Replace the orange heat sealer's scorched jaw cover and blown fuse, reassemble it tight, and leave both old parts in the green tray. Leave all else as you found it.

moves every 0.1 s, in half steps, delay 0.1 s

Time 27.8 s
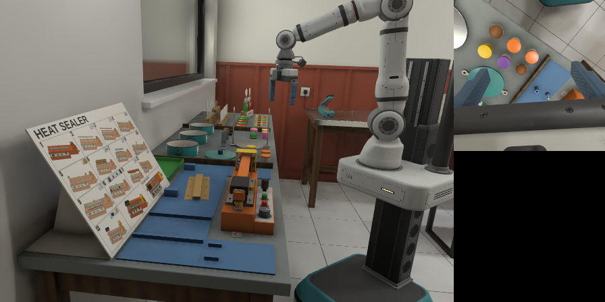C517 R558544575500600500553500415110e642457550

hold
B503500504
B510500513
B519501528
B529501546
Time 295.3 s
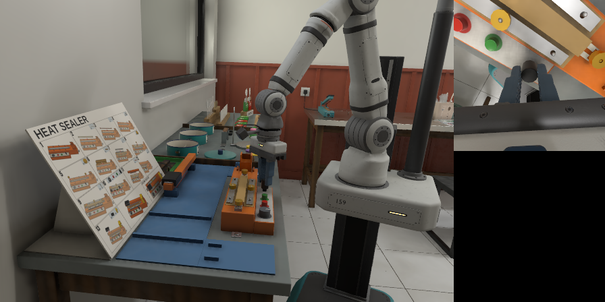C517 R533592475500600500447500585028e588461493

hold
hold
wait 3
R500478500
R496458502500500500512
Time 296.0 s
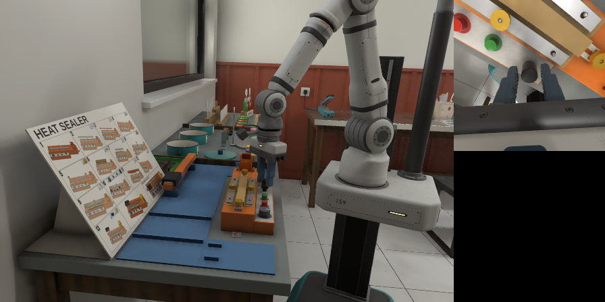C517 R533591475500600500447500585030e590460493

R482458511500494500500
R461476519500486500500
R428494533500474500500
R407502546500464500500
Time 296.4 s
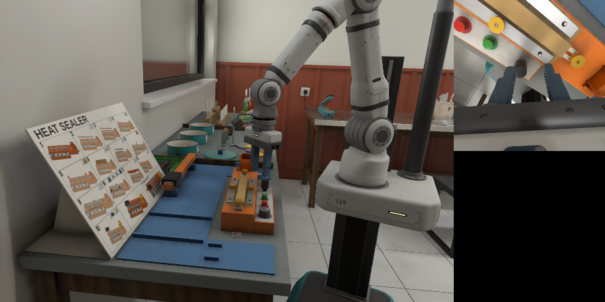C517 R525585479500600500439500579042e589460495

R393508554500458500500
R387510557502456501500
R384512558502456501500
R385512556502456501500
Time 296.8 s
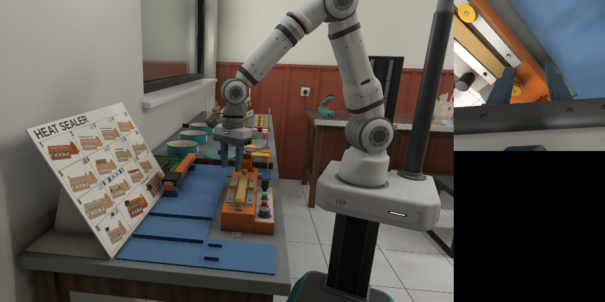C517 R502587491501600500418501557042e572467497

R387512557499456502500
R387512557499456502500
R388512556501458503500
R395512551502460501500
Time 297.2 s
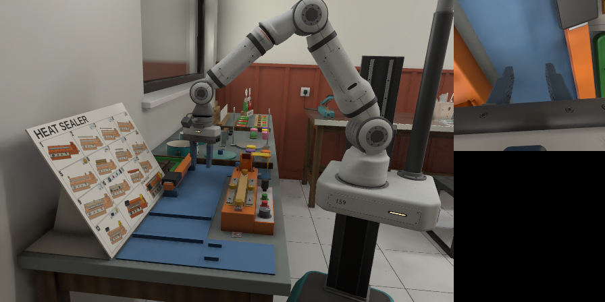C517 R479589503500600499404501529042e555477502

R420508540502468501500
R446506527502478501500
R474502513
R491500504499496502500
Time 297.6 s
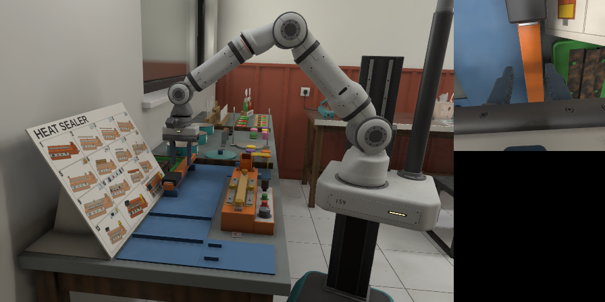C517 R466591510500600500401500512042e546484505

hold
hold
R501514498
R501530498
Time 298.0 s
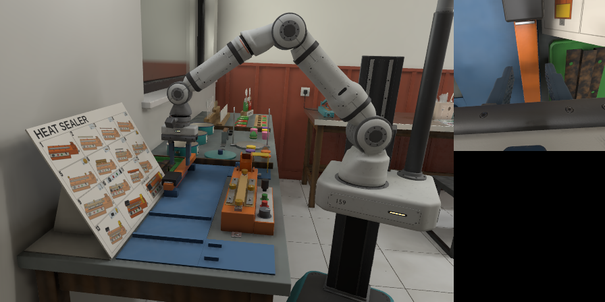C517 R466591510500600499401500511042e546485505

R500540500
R500538500
R500528500
R500520500
